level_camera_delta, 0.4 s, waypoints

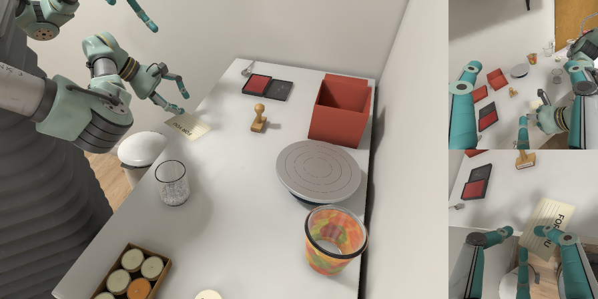R -146 485 709, 67 73 10, -56 59 -58, 42, tips 0 -28 147, 25 15 147, -26 15 147. L -196 217 746, 67 24 -70, -66 -23 -71, 142, tips 0 82 147, 71 -41 147, -71 -41 147. Camera 536, -2 69 73, 100 4 0

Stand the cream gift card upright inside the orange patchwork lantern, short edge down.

R451536526460466460471t500509497i489494495m511494495 L500500500500500500500
